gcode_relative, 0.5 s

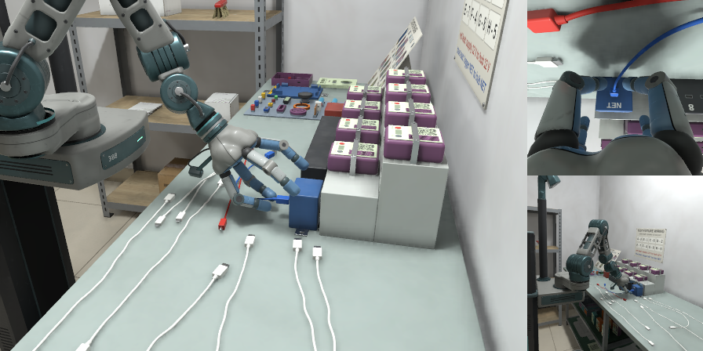R 537 -25 854, 70 2 -71, 46 74 48, 95, tips 0 -31 157, 30 0 158, 0 83 158, -87 0 158. Base. Camera 743 -795 1276, -26 86 -44, 96 28 -1

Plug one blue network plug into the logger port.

G91 G1 X-2.6 Y-0.5 Z0.0 A1.1 B0.0 C-0.5 S91.9
M100 (thumb) 0.0 5.5 1.0
M100 (index) -3.4 0.0 0.5
